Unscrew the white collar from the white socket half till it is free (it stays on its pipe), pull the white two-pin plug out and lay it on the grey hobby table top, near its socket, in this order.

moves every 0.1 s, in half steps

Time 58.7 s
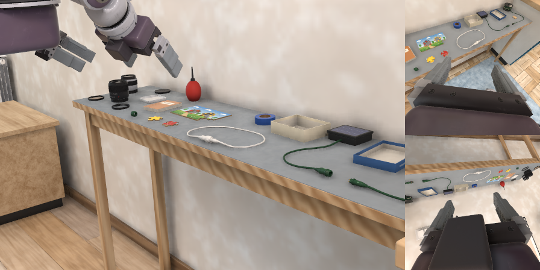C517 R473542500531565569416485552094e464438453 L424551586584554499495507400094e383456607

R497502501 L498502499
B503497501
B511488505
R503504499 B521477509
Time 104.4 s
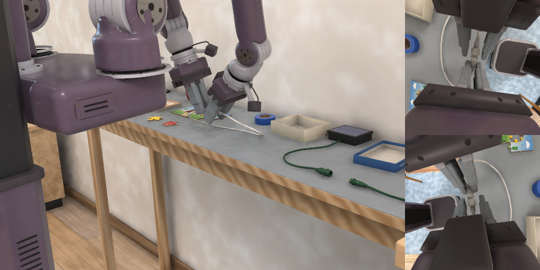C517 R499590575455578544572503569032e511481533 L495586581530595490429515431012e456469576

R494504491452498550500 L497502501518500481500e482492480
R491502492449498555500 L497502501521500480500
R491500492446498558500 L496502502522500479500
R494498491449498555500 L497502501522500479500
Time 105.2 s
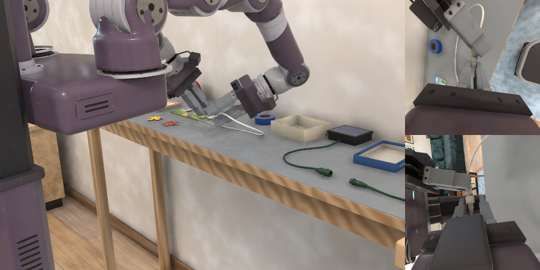C517 R498589573410544498540583538032e519514539 L496586582553584513437549439012e443474566

Le451514476
hold
hold
hold
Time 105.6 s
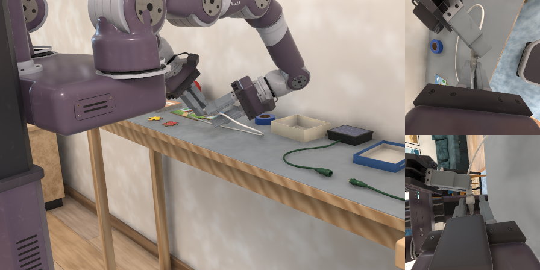C517 R498589573409541497537585537032e520516539 L495587582554583514438550440012e438477563

L498502499
hold
R498500499500502500468
hold
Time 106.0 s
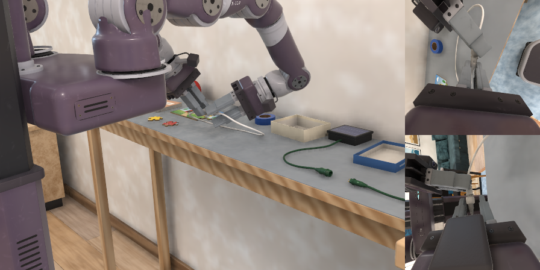C517 R498589573409541498538585537024e520516539 L495587582554583514438550440012e438477563

R500502500500500500500
hold
R499502502504500493500 L498502499496500502500
R499502502514502483500 L497502498494500506500
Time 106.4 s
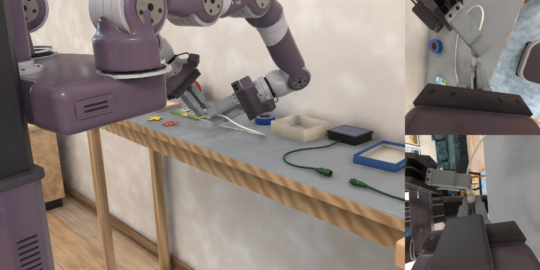C517 R498589573410543498539584538017e520515539 L495587582553584513437549439012e438477563

R501504503526502472500 L497500498490500510500
R502504504536500461500 L498502496485500514500
R504504505537500455500 L499502497484500516500
R503504507540500455500 L499502497486500517500
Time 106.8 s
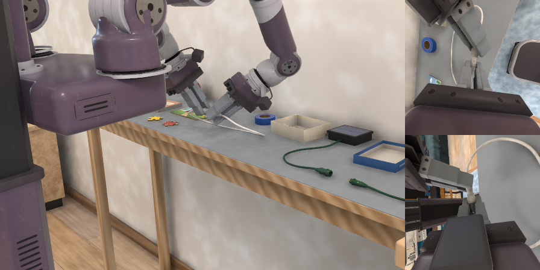C517 R498590573423563513558560555017e518497538 L495586582545589505433537435012e444473568

R503504507542498456500 L499504494486500517500
R503502507540498455500 L499504494484500516500
R503500507540500455500 L500504493484500516500
R503500507542500456500 L500506493484500516500
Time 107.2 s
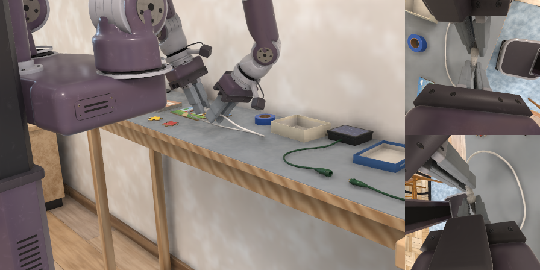C517 R499590574447577535571518568017e514483535 L495586582533594494430521432012e453468575

R502498508541498458500 L500506493484500516500
R500498507541498458500 L497508493484500516500
R500496507542498456500 L497508493484500516500
R501496506543500454500 L497506493484498516500
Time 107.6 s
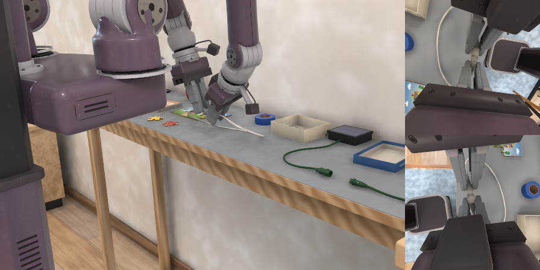C517 R500590575469577556571480568017e510479534 L495586582523596484428506431012e456469578

R503496507543500454500e493518510 L498506496486498517500e501500503
R503496507540498455500 L498506496485500514500
R504496505540498455500 L499506497485500514500
R502496504541500453500 L499504497484500516500
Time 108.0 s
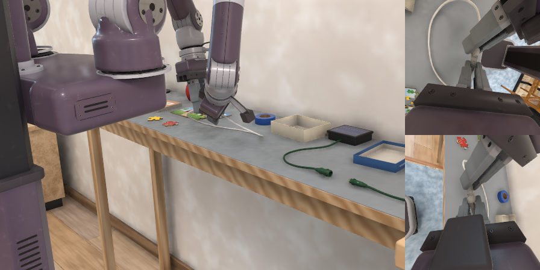C517 R501589576494560580555435552017e510488536 L494587581510595471429487431012e458473581

R502496501541500453500 L498502496484498516500
R503496499543498454500 L499500497485498514500
R502496497541500458500 L499500497485500514500
R501496496535500463500 L498502499487500513500
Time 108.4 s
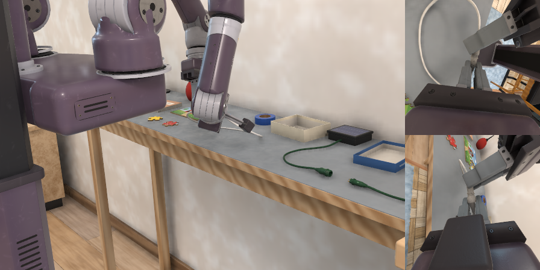C517 R502588577509532594529409528017e510506539 L494587581498592461432470433012e460479583

R499498497527500470500 L498500499489500509500
R499500497520500477500 L498500499491498506500
R498500496513500487500
R498500496506500494500 L500500500499500502500
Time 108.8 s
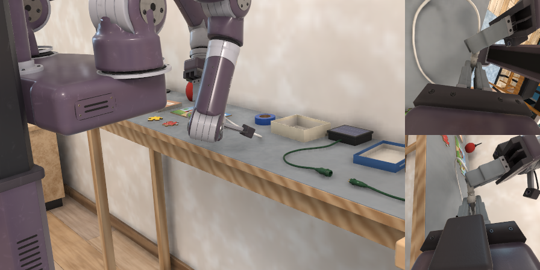C517 R502587577513515598514402513017e509517539 L494587581494589455434463435012e461483585

hold
hold
hold
R502502494
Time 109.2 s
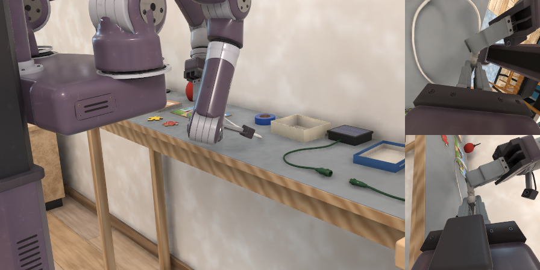C517 R503587576513514598513402512017e509517539 L494587581493589455434462435012e461483585

R508502488
R515502481
R519502479
R520502477
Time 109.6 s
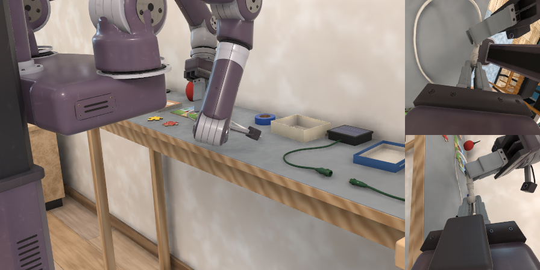C517 R506587573513514598513402512017e514517534 L494587581493589455434462435012e461483585

R516502480501500498519
R508502488
R502502497
hold
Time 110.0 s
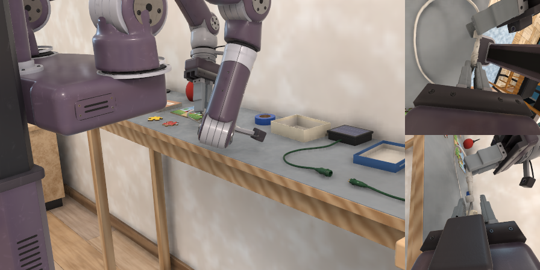C517 R508587571513513598513401512036e518518530 L494587581493589455434462435012e461483585

R497502501498500503500
R496504499485500514500 L498502499503500495500
R493506500474498528500 L500500500508500488500
R488508499462498542500 L497500501512500486500
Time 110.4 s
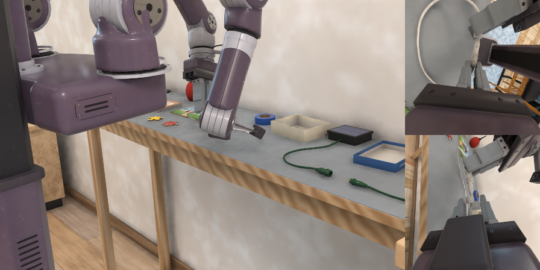C517 R507588571509529595527407525036e518511531 L495587581498591459432468434012e460481585

R486506503451500551500 L497500501515500486500
R485504504446500555500 L498502499515500486500
R481500504446498558500 L498502499514500483500
R479498505446498558500 L500502500514500483500
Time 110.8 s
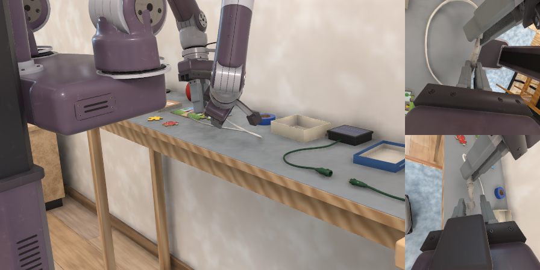C517 R504588571490563577558441555036e515488531 L495587581509595469429484431012e458475582

R480494508446498558500 L501502498515500486500
R484494509450498553500 L501500498515500486500
R488494507454498546500 L498500499512500486500
R491496506464498536500 L498502499510500490500
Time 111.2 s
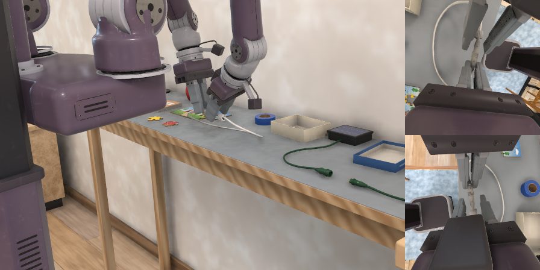C517 R501587573464577552572487569036e512476531 L495587581518596478428497430012e457471580

R494498506474498524500 L498502499507500493500
R496500502485498512500
hold
R496502499499500502500
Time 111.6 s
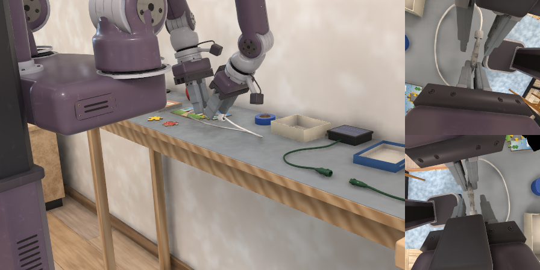C517 R500586574458579544572500570036e512476532 L495587581520596481428501430012e457470579

hold
hold
hold
R498502499501500498464
hold
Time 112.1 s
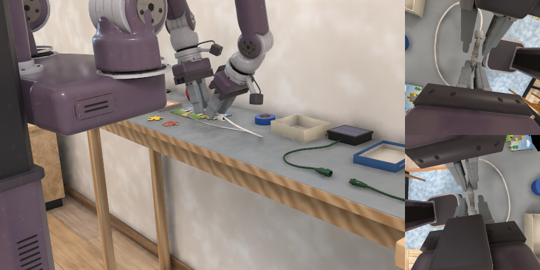C517 R500586574458579544572499570013e512476532 L495587582520596481428501430012e457470579

R498502499500500500500
hold
R501500498
R503500495
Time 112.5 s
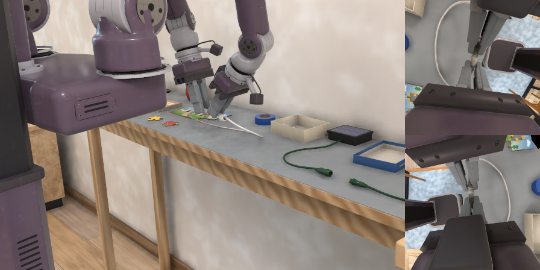C517 R500586574457579544572500570010e512476532 L495586581520596480429501430012e457470579

R507500493
R510500490
R511500488
R513500485
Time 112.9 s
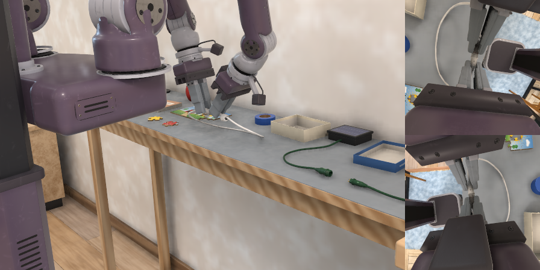C517 R501586573457578544571500570010e513477531 L496586581521596480428501430012e457470579

R515500481
R515500481
R510502485
R509502487
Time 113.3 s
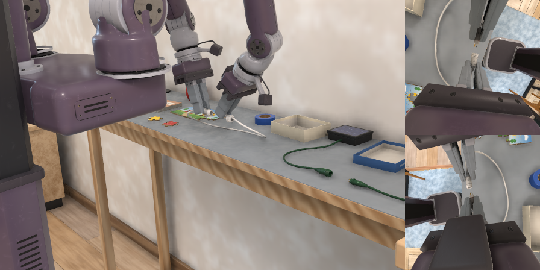C517 R505586569457579544572500570010e515476529 L495587581520596480428500430012e457470579

R506502492
hold
R499502497
hold
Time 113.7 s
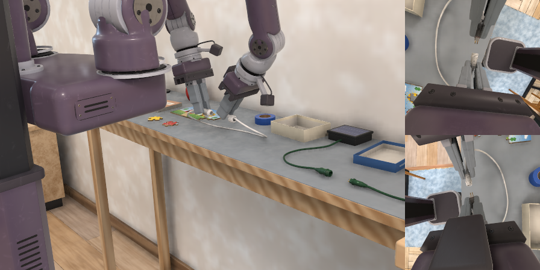C517 R506586568457579544572500570010e516476528 L495587581520596480428500430012e457470579

hold
hold
R497502501
hold
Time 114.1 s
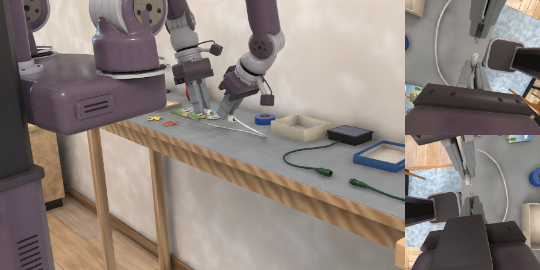C517 R506586568457579544572500570010e516476528 L495587581520596480428500430012e457470579

hold
hold
hold
hold
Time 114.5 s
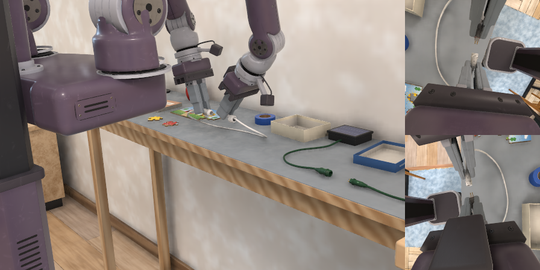C517 R506586568457579544572500570010e516476528 L495587581520596480428500430012e457470579

hold
hold
hold
hold
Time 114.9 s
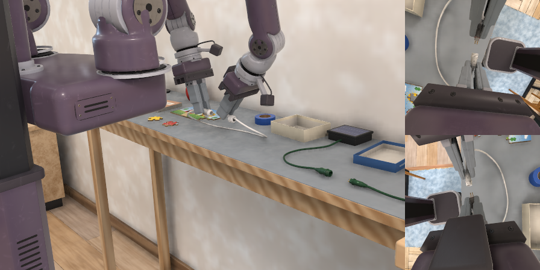C517 R506586568457579544572500570010e516476528 L495587581520596480428500430012e457470579

hold
hold
hold
hold
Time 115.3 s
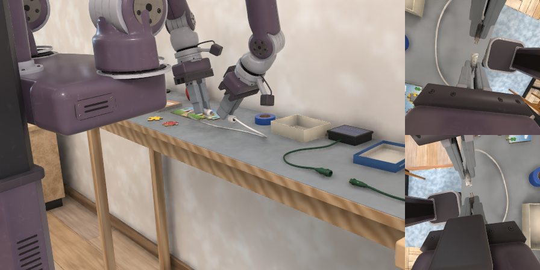C517 R506586568457579544572500570010e516476528 L495587581520596480428500430012e457470579

hold
R498514499 L497514501
R499530502497500498500 L496528502
R501542503494500494500 L498542503
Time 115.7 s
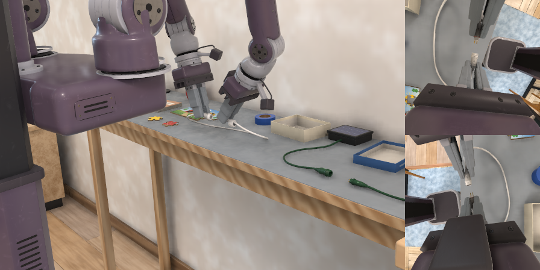C517 R506590569458580543572500570010e516478529 L495590582519596480428500430012e458472580

R502548501493500493500 L499548504500500500500
R502548501493500493500 L498546503
R502542501494500494500 L496542502
R503536499496500495500 L498536503
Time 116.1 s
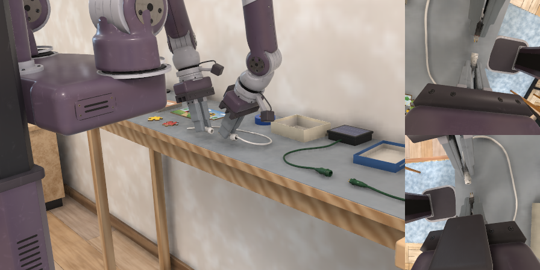C517 R507600569461584539571500570010e517485533 L495600583519596480428500430012e461481582

R503530499496502495500 L498530503
R500522500496502495500 L496522502
R500516500 L497516501
R498510499
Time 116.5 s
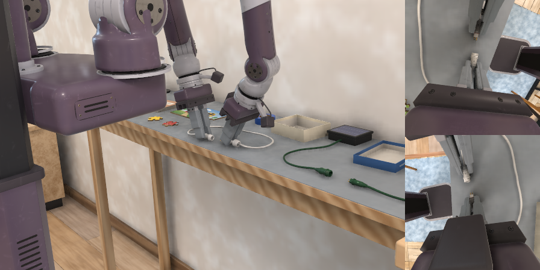C517 R507604569464585537572500570010e517489535 L495604583519596480428500430012e463485584

L498504499
hold
hold
hold
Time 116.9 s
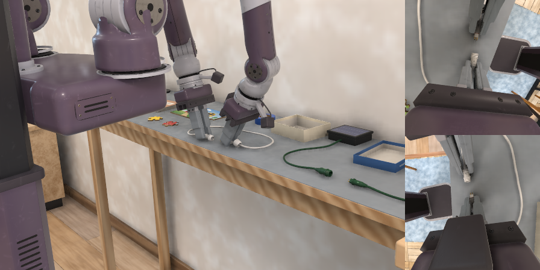C517 R507604569464585537572500570010e517489535 L495604584519596480428500430012e463485584

hold
hold
R498502499500500500517 L497502498500500500518
hold
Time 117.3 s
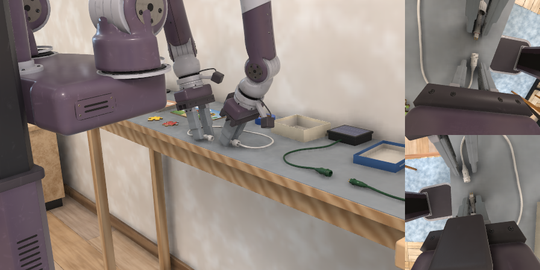C517 R507604569464585537572500570018e517489535 L495604584519596480428500430029e463485584

hold
hold
R497498498 L498498499
R498486496 L496486499
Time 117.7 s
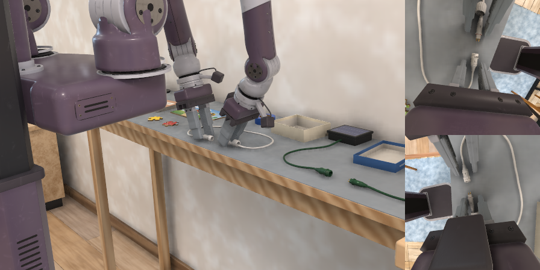C517 R507603569464585537572500570027e517489535 L495603584519596480428500430030e463485584

R501470496 L494470501
R503454492499500497500 L491454503499500497500
R505442486499500494534 L483442503496500495530
R507434476498500492500 L475434505492500494500
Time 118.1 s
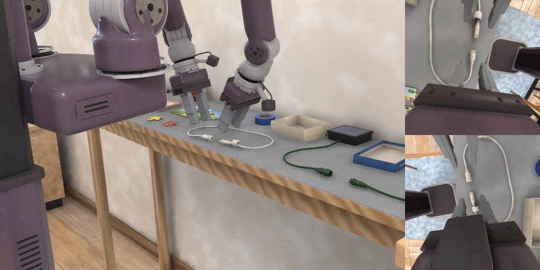C517 R508592567466586537572498569050e515479531 L492592585522595479428501430048e458476583

R510430468498500489500 L468430508490500493500
R511432462498500489500 L464430510490500490500
R511438462498500489500 L466436508488500489500
R509450470498500489500 L472450505488500492500
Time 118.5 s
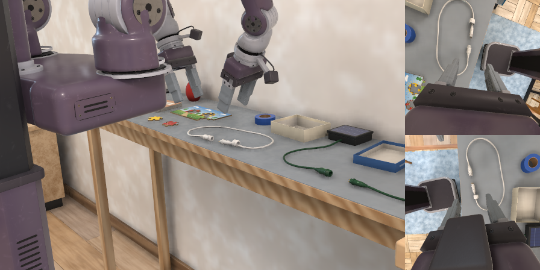C517 R511577559474589537572492569061e510464522 L485577587528592472429501430060e447464585

R506466480498498492500 L479466503493500496500
R504486491 L489484502497502498500
R501500496 L496498499
hold
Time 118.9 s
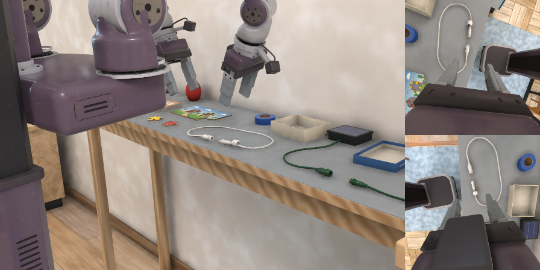C517 R512574558476590536571491570061e507459519 L484574587530591470428500430060e443461585

hold
hold
hold
R497502498
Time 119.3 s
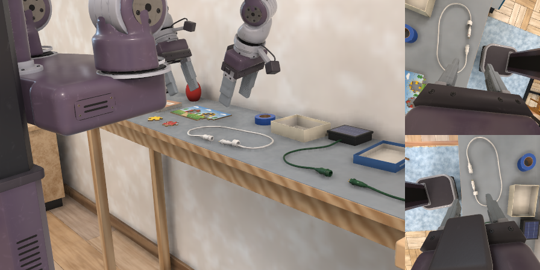C517 R512574558476590536571491570061e507459519 L484574587530591470428500430060e443461585

R497502498
hold
hold
hold
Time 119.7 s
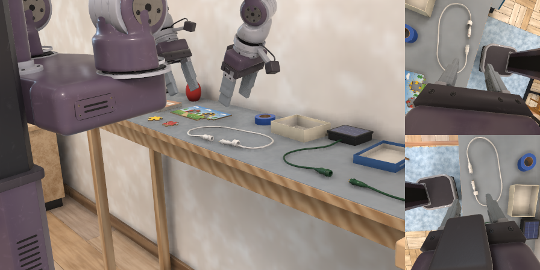C517 R512574558476590536571491570061e507459519 L484574587530591470428500430060e443461585

hold
hold
hold
hold
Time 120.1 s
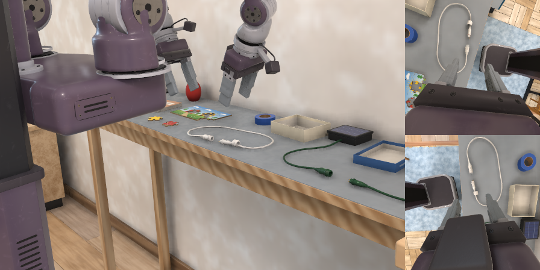C517 R512574558476590536571491570061e507459519 L484574587530591470428500430060e443461585

done
